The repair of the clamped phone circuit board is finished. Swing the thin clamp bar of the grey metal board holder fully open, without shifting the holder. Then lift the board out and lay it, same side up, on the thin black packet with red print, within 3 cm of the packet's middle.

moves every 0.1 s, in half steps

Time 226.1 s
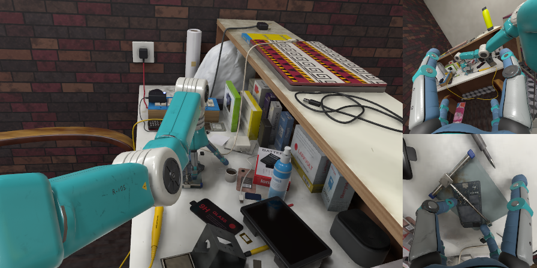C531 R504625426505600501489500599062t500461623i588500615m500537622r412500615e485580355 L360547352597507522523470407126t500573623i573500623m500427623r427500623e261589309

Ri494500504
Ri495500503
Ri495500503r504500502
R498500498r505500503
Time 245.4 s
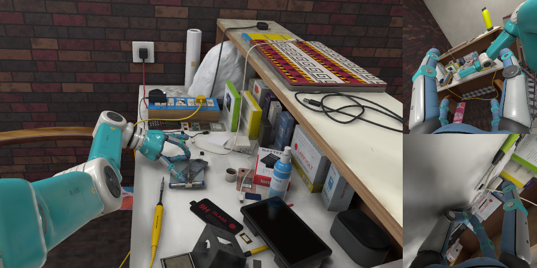C531 R500622433590542511543411485000t500496620i576500622m500506622r409500613e460590356 L360546351597507522523471407126t500573623i573500623m500427623r427500623e261589309

R502524498
hold
hold
R502526498520504498500
R502530496522504501500
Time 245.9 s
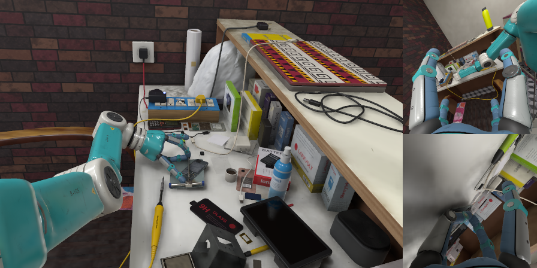C531 R500622433590542511544411484000t500496620i576500622m500506622r409500613e460590356 L360546351597507522523471407126t500573623i573500623m500427623r427500623e261589309

R502532496522502501500
R502534496522502501500
R502536496524504501500
R500538496524504501500
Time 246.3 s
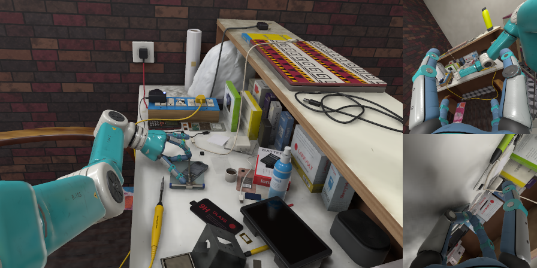C531 R500622433589545512546413482000t500496620i576500622m500507622r409500613e461591355 L360546351597507522523471407126t500573623i573500623m500427623r427500623e261589309

R498538498522506499500
R496538498523508497500
R494536497525510497500
R492536497525514497500
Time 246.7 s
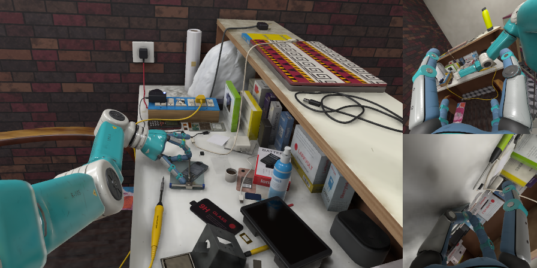C531 R500622433589545511546413481000t500496620i576500622m500507622r409500613e461590356 L360546351597507522523471407126t500573623i573500623m500427623r427500623e261589309

R490536497525516497500
R488536497525514497500
R488536497524514499500
R488536497526516499500
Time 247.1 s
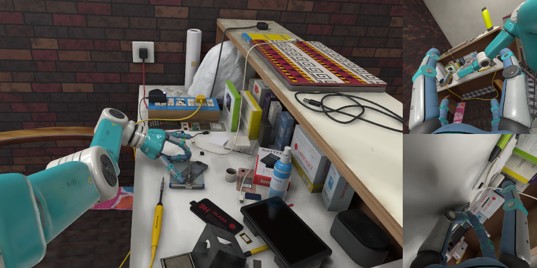C531 R500622433590544506544413478000t500496620i576500622m500507622r410500614e458585359 L360546351597507522523471407126t500573623i573500623m500427623r427500623e261589309

hold
hold
hold
R493538495524506505500
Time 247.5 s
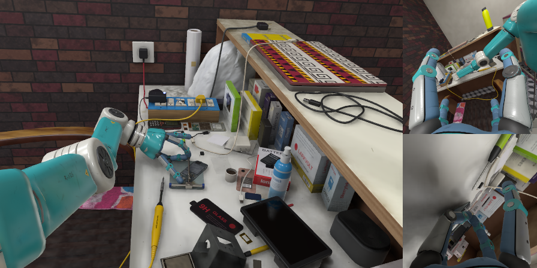C531 R500622433590544505544413478000t500496620i576500622m500507622r410500614e456582361 L360546351597507522523471407126t500573623i573500623m500427623r427500623e261589309

R495540493521502511500
R499540494519500512500
R503540494517500512500
R505538493519500512500
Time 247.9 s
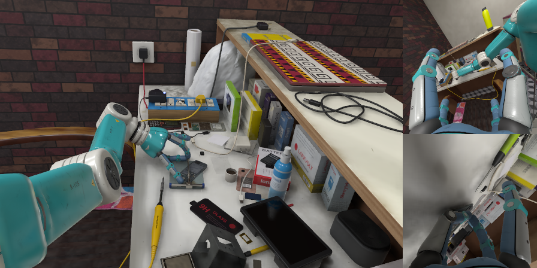C531 R499623434584553507554417482000t500495621i576500622m500506622r410500614e459586359 L360547351597507522523471407126t500573623i573500623m500427623r427500623e261589309

R505536493519500510500
R505536495517500508500
R505538495517498508500
R507536495517498508500
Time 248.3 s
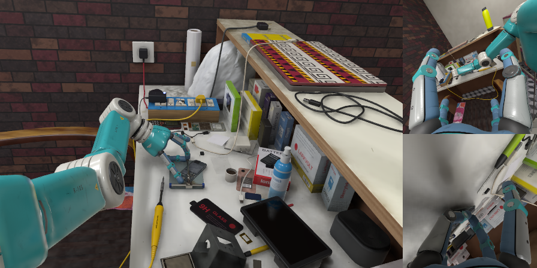C531 R499624434579560507561422485000t500495621i576500622m500505622r410500614e461587358 L360546351597507522523471407126t500573623i573500623m500427623r427500623e261589309

R507536495515498510500
R507534495515498510500
R507530495513496512500
R507528495510496513500
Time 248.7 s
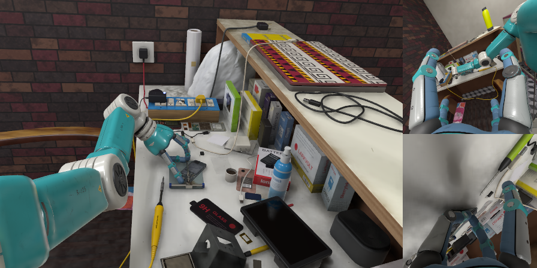C531 R499625434573568507568428489000t500495621i576500622m500505621r410500614e463587358 L360547351597507522523471407126t500573623i573500623m500427623r427500623e261589309

R507522495508498513500
R504518497507498509500
R504512497503498504500
R502506498500498504500
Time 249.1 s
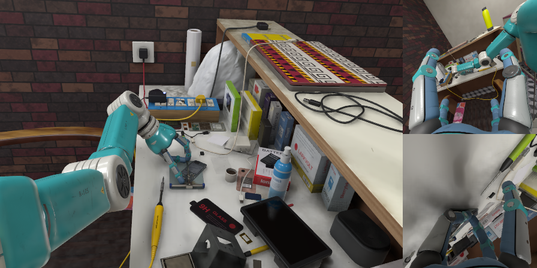C531 R499625433570571507572431490000t500495620i576500622m500506621r411500615e464587357 L360547351597507522523471407126t500573623i573500623m500427623r427500623e261589309

R502502500498500504500
R502502500494500503500
R502502500490500501500
R500502502488502499500
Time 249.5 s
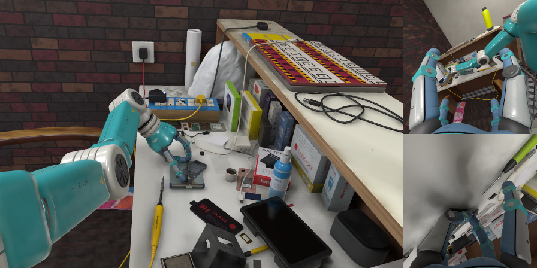C531 R500625434569572502572431495000t500496620i576500622m500506621r415500617e463584360 L360546351597507522523471407126t500573623i573500623m500427623r427500623e261589309

R500500500488502499500
R500500498492500501500
R500500498
hold
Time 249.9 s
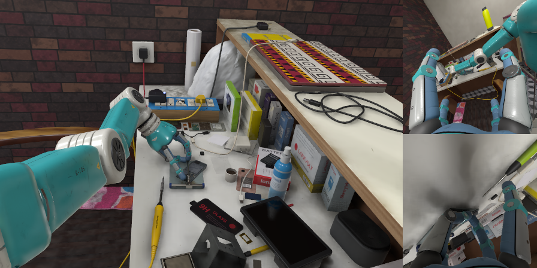C531 R499625434569572498572430498000t500496620i576500622m500506621r415500618e461578363 L360547351597507522523471407126t500573623i573500623m500427623r427500623e261589309

hold
Rt500519485m500470472
Rt500515489i499500500m500475479
Rt500513492m500478483
Rt500511493m500481486
Rt500509495m500483488
Rt500508495m500484489
Rt500507496m500485490
Rm500486491
Rt500509495i501500499m500483488
Rt500517487i503500499m500472476r499500499
Rt500521483i502500499m500467468
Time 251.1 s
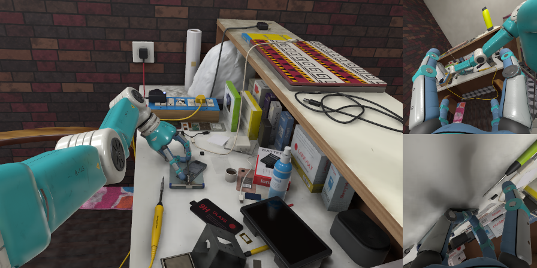C531 R499625434569572498572431498000t500496620i577500621m500506622r416500618e461578363 L360547351597507522523470407126t500573623i573500623m500427623r427500623e261589309

Rt500521482m500467467
Ri499500501r499500499
Ri499500501
Ri498500501
hold
R502502498506498501500
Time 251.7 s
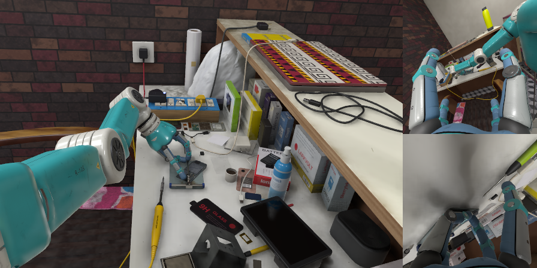C531 R499625434569572498572431498000t500496620i575500622m500506622r419500620e461578363 L360547351597507522523470407126t500573623i573500623m500427623r427500623e261589309

R500504498512496501500
R500506496514496502500
R500508496514496502500
R500510496510498497500
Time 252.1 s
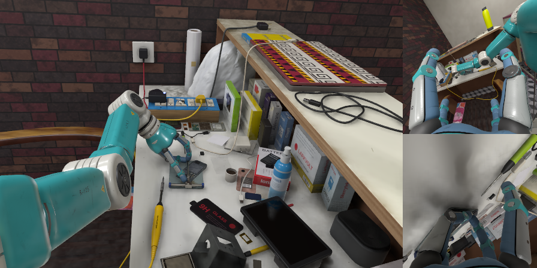C531 R500625434570571507572431494000t500496620i575500622m500506621r416500618e464587358 L360547351597507522523471407126t500573623i573500623m500427623r427500623e261589309

R500514498507500495500
R500516498507500495500
R500518498509500495500
R500520498509502493500
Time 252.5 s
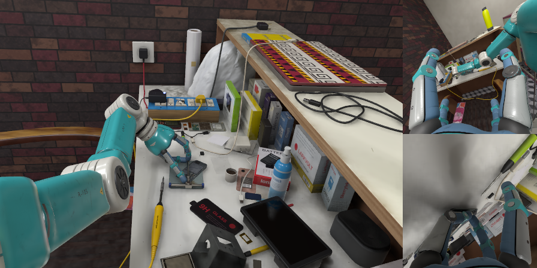C531 R500625434574567508568427493000t500496620i575500622m500506621r415500617e463588357 L360547351597507522523471407126t500573623i573500623m500427623r427500623e261589309

R502520498513502492500
R502520496515502490500
R502522496515502490500
R502524496518502488500
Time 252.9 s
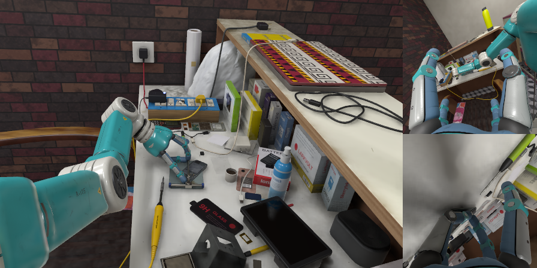C531 R500624434578562509563423491000t500496620i575500622m500506622r415500617e463588357 L360547351597507522523471407126t500573623i573500623m500427623r427500623e261589309

R502524496518502488500
R502526496518502488500
R502528496520502486500
R502528496520502486500
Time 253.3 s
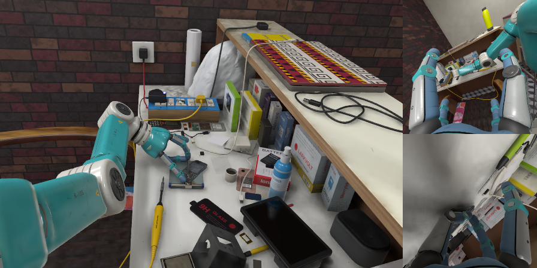C531 R499624434582556510557419488000t500496620i575500622m500506622r415500617e462590356 L360547351597507522523471407126t500573623i573500623m500427623r427500623e261589309

R504530497520502486500
R504532497520504486500
R504532497522504485500
R504532497522504483500
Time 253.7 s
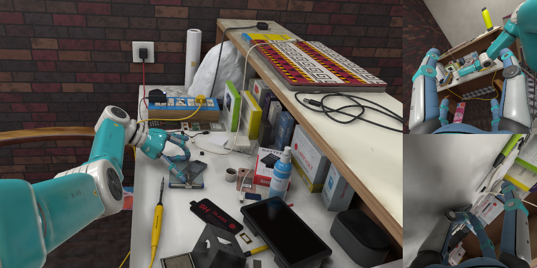C531 R499623433586549511550415485000t500496620i575500622m500507622r414500617e461590356 L360546351597507522523471407126t500573623i573500623m500427623r427500623e261589309

R504534497522504483500
R504534497524504483500
R504532497524504483500
R504534497525504481500
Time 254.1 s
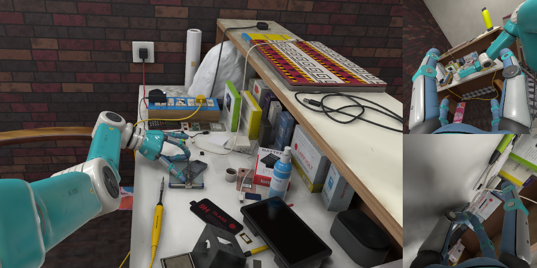C531 R499622433591540512542411481000t500497620i575500622m500507623r414500617e459590356 L360546351597507522523471407126t500573623i573500623m500427623r427500623e261589309

R504534497525504481500
hold
R506536497521504493500
hold
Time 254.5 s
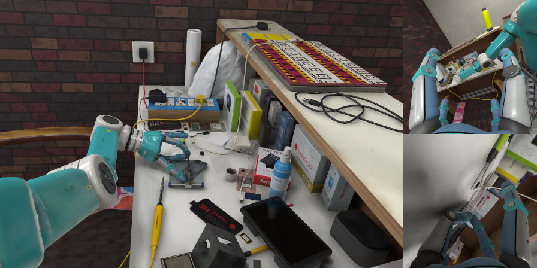C531 R499622433593536511538410479000t500497620i575500622m500508623r414500617e458589357 L360546350597507522523471407126t500573623i573500623m500427623r427500623e261589309

hold
R504536497521504497500
R502538496522506501500
R498536498522508501500
